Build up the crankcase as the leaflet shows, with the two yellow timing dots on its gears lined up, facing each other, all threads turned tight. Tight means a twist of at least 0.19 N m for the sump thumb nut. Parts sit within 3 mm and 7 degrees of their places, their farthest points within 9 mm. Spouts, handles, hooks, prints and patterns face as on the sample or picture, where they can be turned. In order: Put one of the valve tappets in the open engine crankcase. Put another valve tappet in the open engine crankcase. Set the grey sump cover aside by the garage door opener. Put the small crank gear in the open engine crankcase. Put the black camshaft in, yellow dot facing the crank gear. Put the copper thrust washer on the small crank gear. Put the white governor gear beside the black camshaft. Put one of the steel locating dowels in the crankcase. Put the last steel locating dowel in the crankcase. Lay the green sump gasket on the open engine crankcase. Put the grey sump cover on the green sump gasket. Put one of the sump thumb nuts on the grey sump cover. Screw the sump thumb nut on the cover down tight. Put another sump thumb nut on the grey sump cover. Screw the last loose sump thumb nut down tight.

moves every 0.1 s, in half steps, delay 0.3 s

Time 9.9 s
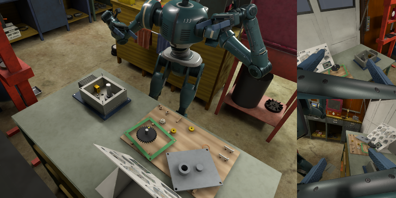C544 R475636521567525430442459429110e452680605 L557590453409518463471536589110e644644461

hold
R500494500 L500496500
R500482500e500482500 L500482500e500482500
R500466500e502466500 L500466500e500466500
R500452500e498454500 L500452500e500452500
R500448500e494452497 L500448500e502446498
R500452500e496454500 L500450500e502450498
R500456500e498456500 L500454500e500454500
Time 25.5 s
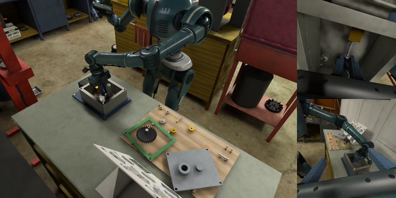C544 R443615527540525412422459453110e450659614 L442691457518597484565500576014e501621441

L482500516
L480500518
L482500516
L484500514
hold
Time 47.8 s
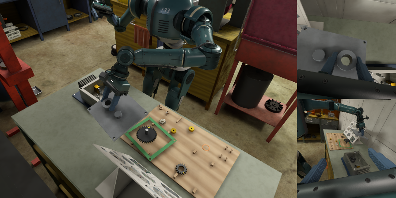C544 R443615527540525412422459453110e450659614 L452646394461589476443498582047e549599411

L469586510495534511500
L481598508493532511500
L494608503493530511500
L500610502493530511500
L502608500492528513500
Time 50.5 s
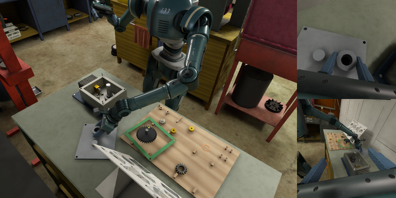C544 R443615527540525412422459453110e450659614 L437698400436577502503500600057e542630416

hold
L500486500
L500468500500498500500
L500440498500488498500e510454483
L505422495500478498500
L529424479502470500500
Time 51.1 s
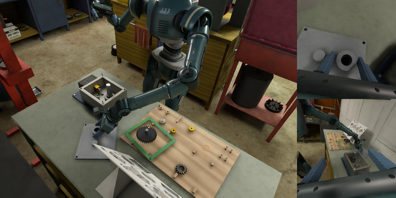C544 R443615527540525412422459453110e450659614 L437695400436577501502501600058e543629416

L556444467502466500500
L578464455500464502500
L587476450499464506500
L595488447499466508500
L597492445501468506500
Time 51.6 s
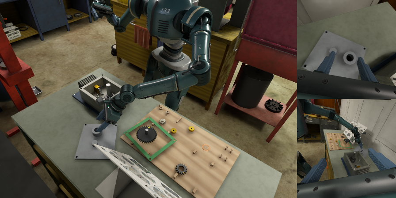C544 R443615527540525412422459453110e450659614 L447679394438577484476501597058e555617410

L597496447503470504500
L597500449506470503500
L597502449510472501500e569484512
L599502450514472498500e561482513
L597502451519474494500e549482512
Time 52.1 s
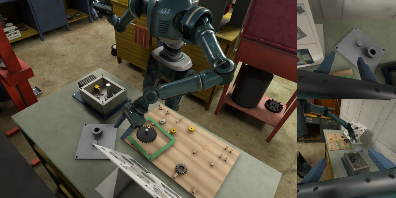C544 R443615527540525412422459453110e450659614 L473677379441574467448497586058e577615411

L596506455521474491500e539484511
L590506459524476489500
L585504462526478487500
L579504465526480485500
L574504469526480483500
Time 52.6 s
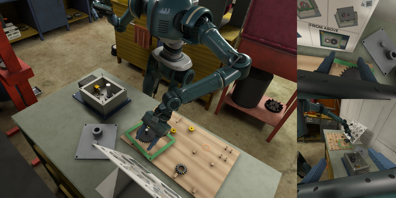C544 R443615527540525412422459453110e450659614 L498678367454583468429488569058e590611415

L572506471526480481500
L568506472525480481500
L566508474523480481500
L566512474523478481500
L563518476521478478500
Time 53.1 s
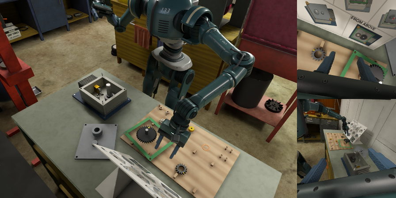C544 R443615527540525412422459453110e450659614 L518679358473595482415486551058e590610415

L557526479519476478500
L540542487517476480500
L523556495514478482500
L508552499508486487500
L504538500503494492500
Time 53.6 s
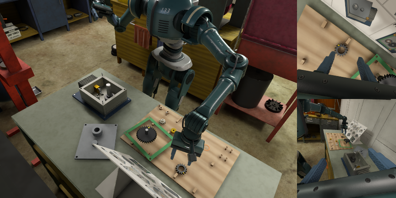C544 R443615527540525412422459453110e450659614 L533686352494600497405495530058e581612412

L502518500
L500506500
hold
hold
L500512500
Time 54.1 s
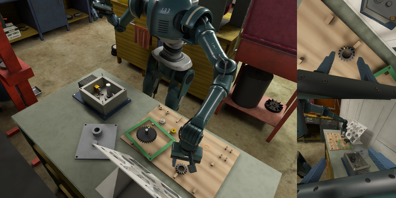C544 R443615527540525412422459453110e450659614 L534694352501600500403501524058e575616411

L500524500
L500528500
L498526502
hold
L500506500
hold
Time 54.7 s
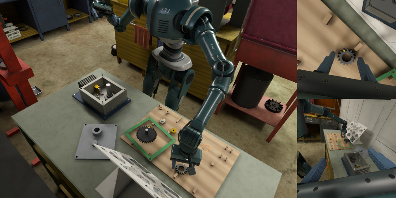C544 R443615527540525412422459453110e450659614 L534699352501600500403501524058e573618411

L500500500500500498484
hold
hold
hold
hold
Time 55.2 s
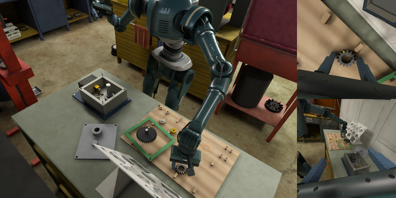C544 R443615527540525412422459453110e450659614 L534700352501600500403501524048e573619411

L500500500500500500493
L500500500500500500504
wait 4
L500486500
L500468500498504502500
L500446498496516503500
L498432498493528505500e540464505
L494426501489534507500e546460506
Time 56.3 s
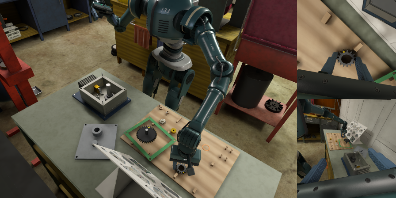C544 R443615527540525412422459453110e450659614 L534697352501600500403501525047e574617411

L489430507489534509500
L482442516487536506500
L473454525487536504500
L463464536487536504500
L459470539485534506500
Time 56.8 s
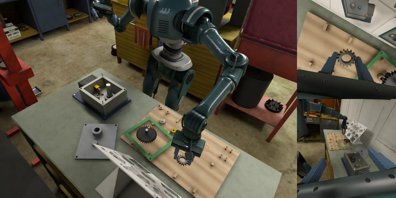C544 R443615527540525412422459453110e450659614 L532679353494599491415500552047e586609413

L456476543483534504500
L456478545483534504500
L452478548484536502500
L452480548484534502500
L449482552484534500500
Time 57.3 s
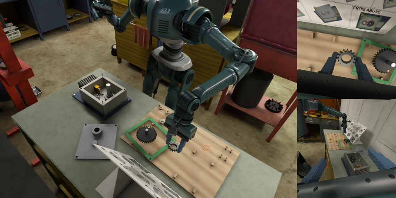C544 R443615527540525412422459453110e450659614 L521672364485597480436506576047e593607416

L449486554484534500500
L447486556484534498500
L447488558484534496500
L444488560485536494500
L444488560485536492500e465494486
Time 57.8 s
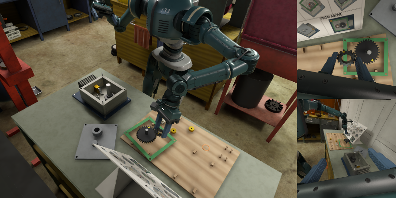C544 R443615527540525412422459453110e450659614 L508667378477593471463519591047e593607416

L442488561487536490500
L444490564489534489500
L446492566492534487500
L446490564494536487500
L446488564496536485500
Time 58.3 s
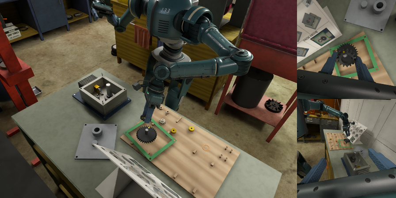C544 R443615527540525412422459453110e450659614 L494664394474591468495532595047e584606412

L446490564498534484500
L446490564498534484500e423488491
L448492564500534482500e422484498
L450490562504534482500e425484501
L450492560506534483500
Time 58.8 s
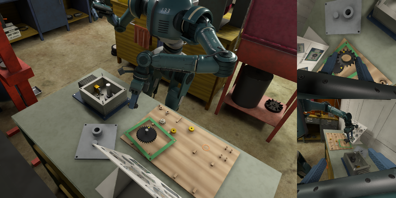C544 R443615527540525412422459453110e450659614 L480661412477593472530535589047e566605409

L450490560506534485500
L452490563506534485500
L452492561508534485500
L452494561510534485500
L455494559510534485500
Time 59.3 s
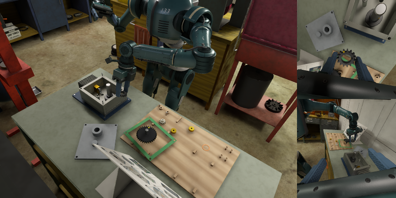C544 R443615527540525412422459453110e450659614 L467659428485597481561524576047e546602411

L455494559510534485500
L455496557510534487500
L457502555509534489500
L466514544507534493500
L476526533507532495500
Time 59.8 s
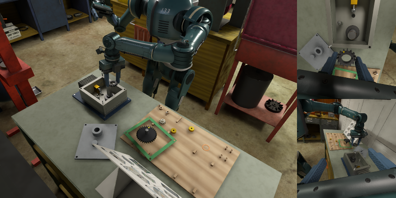C544 R443615527540525412422459453110e450659614 L455658444495600493584508554047e527602417

L488532517504524497500
L495530505502514498500
L500520500
hold
L500500500500500500500
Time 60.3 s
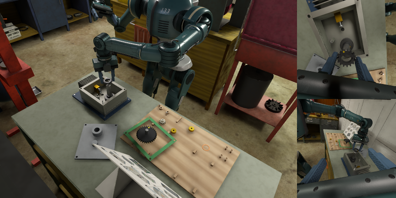C544 R443615527540525412422459453110e450659614 L449664451500600499595501532047e519605422

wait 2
L500506498
L500512498
L500516500
L500518500
L502528500
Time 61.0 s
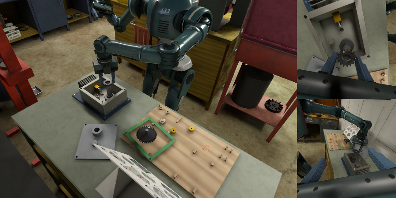C544 R443615527540525412422459453110e450659614 L449666451500600499595500531047e519607422

L500538500
L500546500
L500548500
L500540500
L500530500
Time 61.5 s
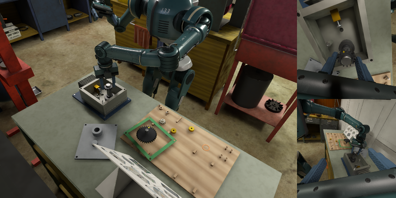C544 R443615527540525412422459453110e450659614 L449675451500600499595500531047e519611422

L500520500
L500516500
L500514500
L500514500
hold
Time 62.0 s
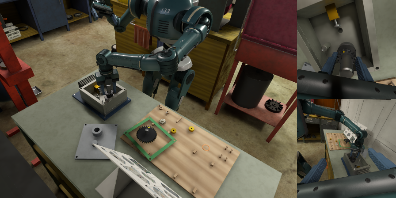C544 R443615527540525412422459453110e450659614 L449682451500600499595500531047e519615423

hold
hold
L502504500500500500510
L502504500500500500509
L500502500
hold
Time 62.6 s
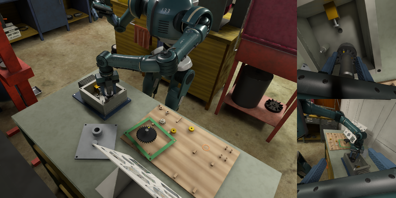C544 R443615527540525412422459453110e450659614 L449684451500600499595500531051e519616423

hold
hold
L500484500
L500468500500498500500
L500456498498486504500
L500454496493474507500
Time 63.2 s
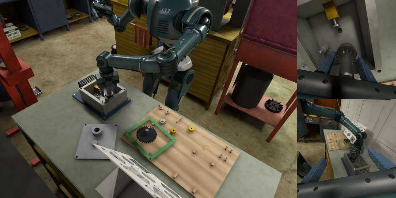C544 R443615527540525412422459453110e450659614 L449683451500600499595500531056e519615423

L506462487491468509500
L513474477489466511500
L518484470490464513500e533480480
L520488466490466515472
L522492464490466515500
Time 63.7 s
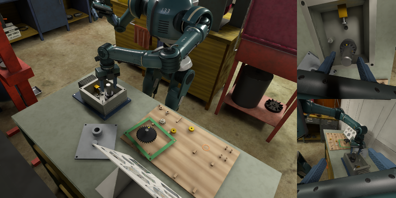C544 R443615527540525412422459453110e450659614 L450673449494599492585509551056e522610420

L522492464490466515500
L523492462492466517500
L525494463492468519500
L525496461494468519500
L525496461494468519500
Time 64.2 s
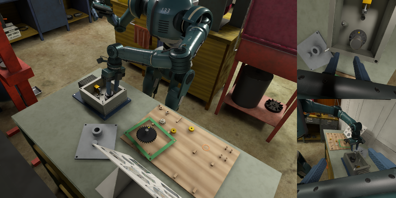C544 R443615527540525412422459453110e450659614 L456671439483597480563526573028e532607415

L527494461496466520500
L527494461496466520500
L527494459498468520500
L529494459500468520500
L529496459502466518500
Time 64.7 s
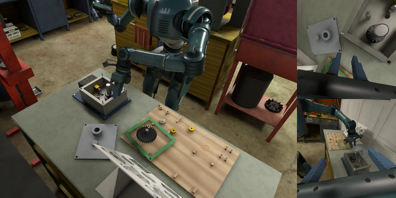C544 R443615527540525412422459453110e450659614 L463669429473591469532539586028e544608411

L529496459502466518500
L529494459502466518500
L531494457504466517500
L533496458506466515500
L533496458508466515500
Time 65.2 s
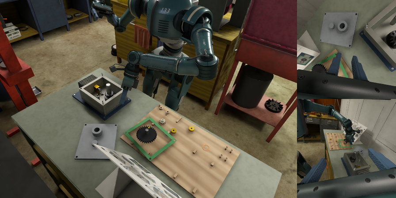C544 R443615527540525412422459453110e450659614 L470668418468586461497540592028e557610410

L533496458510466513500
L533496458510466513500
L533496458511464511500
L533498460511464509500e532492502
L533498460511464507500
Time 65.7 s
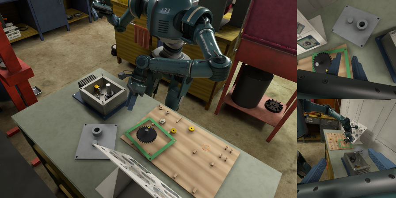C544 R443615527540525412422459453110e450659614 L479666407469586458464530588028e569611410

L535496460511464507500
L535498462511464507500
L533500462511464507500
L531502463511464505500
L531502463511464505500
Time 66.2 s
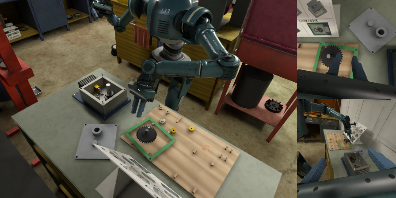C544 R443615527540525412422459453110e450659614 L488666396477588458434517573028e576610411

L530504465509464507500
L528510469507462509500
L521520478505464509500
L512528485503468508500
L505532495501478506500
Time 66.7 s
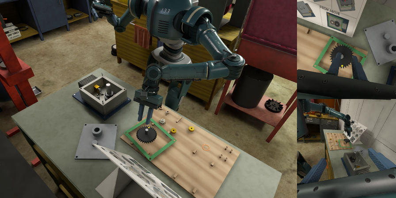C544 R443615527540525412422459453110e450659614 L496667387484590460413506548028e580610412

L500530500501488504500
L500518500
L500506500500498500500
L500500500
hold
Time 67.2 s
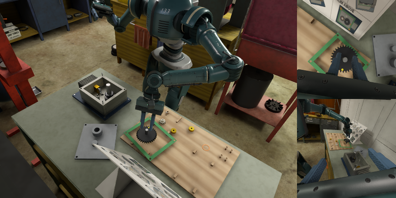C544 R443615527540525412422459453110e450659614 L497674385487591460405501532028e580613412

L500502500
L500510500
L500520500
L500528502
L500530502
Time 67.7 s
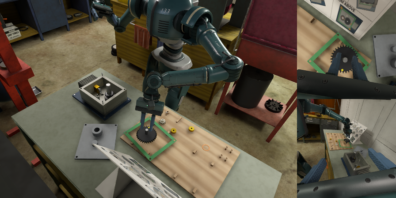C544 R443615527540525412422459453110e450659614 L497675385487591459405501531028e579613412

L502528500
L500522500e496500500
L500514500
hold
hold
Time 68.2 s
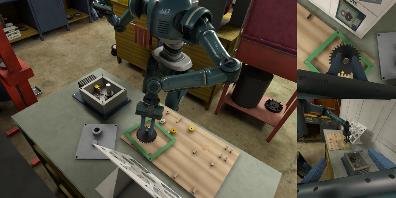C544 R443615527540525412422459453110e450659614 L497682385487591460405501532028e578615412

L500500500500500500480
hold
hold
hold
hold
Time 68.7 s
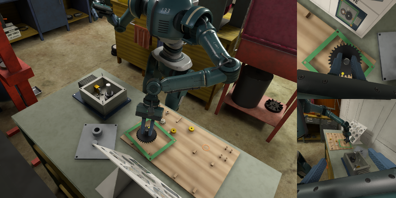C544 R443615527540525412422459453110e450659614 L497683385487591459405501531015e578615412

hold
L500484500
L500466502500502500500
L495442505502512496500
L490430513505522493500
L474436529507530493500
L460452547507534493500
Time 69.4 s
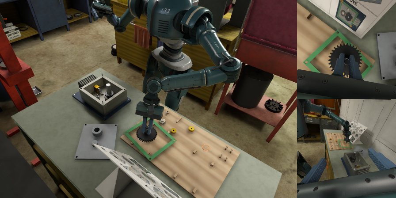C544 R443615527540525412422459453110e450659614 L497678385487591460406501533013e579613412

L451462558507536491500
L448466562507536491500
L446468566507538493500e455484492
L445470568507538495500
L443470568506538497500
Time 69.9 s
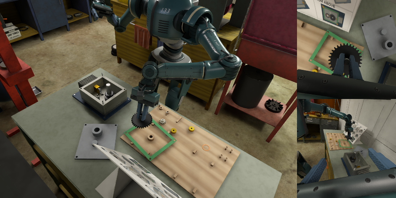C544 R443615527540525412422459453110e450659614 L489664396485594470419506559013e572610410

L444470566506536497500
L446470566506538497500
L445470568506538499500
L445470568506538499500
L445470568504538500500
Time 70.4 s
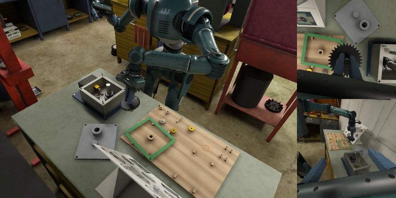C544 R443615527540525412422459453110e450659614 L474657413481596481444505583013e558607409

L443468568504538500500
L444470566506538503500
L446470566506538503500
L446470566503538504500e443486517
L448472566503536504500e445484519
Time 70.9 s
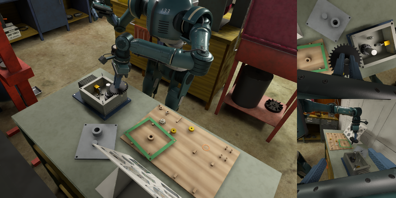C544 R443615527540525412422459453110e450659614 L460649432477597493477501597013e543605412

L448476564503536506500
L452484561503538506500
L455488555503538506500
L459496551503538508500
L462506546503536510500
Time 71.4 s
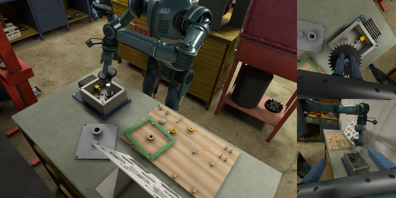C544 R443615527540525412422459453110e450659614 L446642449474596506511497599013e528602417

L471524537503536510500
L478540528503536510500
L488562517503536512500
L495578507501534512500
L502588502501528510500
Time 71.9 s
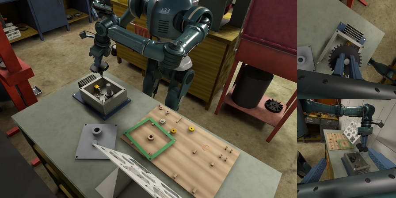C544 R443615527540525412422459453110e450659614 L437645461471594518545497589013e521607421

L502586500501518506500
L502568500500508504500
L500544500
L500520500
hold
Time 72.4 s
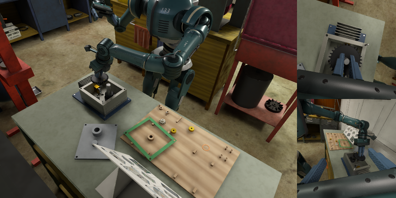C544 R443615527540525412422459453110e450659614 L435666463469591527566500576013e524620421

hold
L500506502
L500516502
L500524502
L500526500
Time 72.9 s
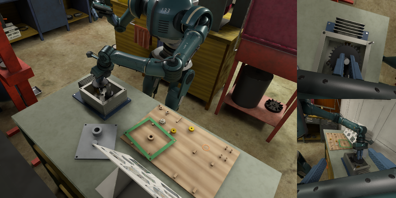C544 R443615527540525412422459453110e450659614 L435671463468591527566501575013e524621421

L500522500
L500518500
L500514500
L502514500
L500512500
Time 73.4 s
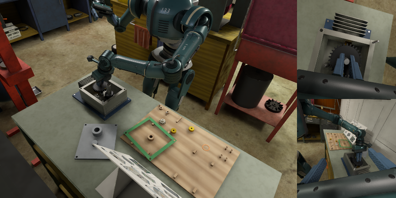C544 R443615527540525412422459453110e450659614 L435677464468591527566501575013e524624422

L500512498
hold
hold
hold
hold
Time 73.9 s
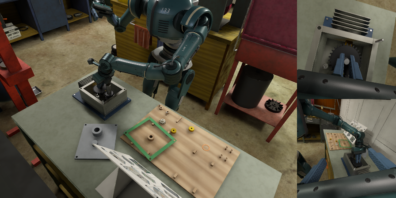C544 R443615527540525412422459453110e450659614 L435680464468591527566501575013e524626422

L500502500500502500513
hold
hold
hold
hold
hold
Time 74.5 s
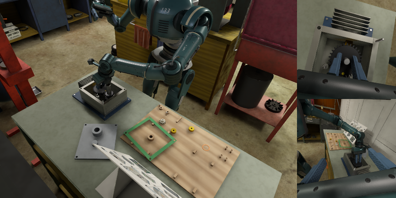C544 R443615527540525412422459453110e450659614 L435680464468591527566501575026e524626422

L500484500500498500500
L500466500498496500500
L498436498494490501500
L501414492490482503520
L521412478485476506500
L547430463483470508500
L569458448481468510500
